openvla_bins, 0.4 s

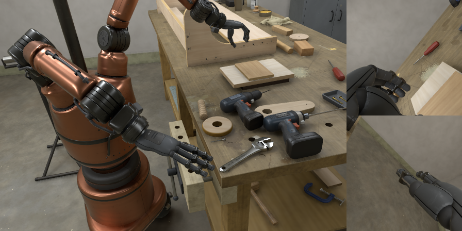R 4 121 623, 27 85 46, 89 -3 -45, 41, tips 58 74 73, 28 122 78, 5 132 82, -19 125 78. L 281 -306 1161, 40 74 54, -90 42 9, 40, tips 12 -13 104, 17 -65 106, 4 -66 106, -11 -66 102. Camera 1519, -10 -84 -54

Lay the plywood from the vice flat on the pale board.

done
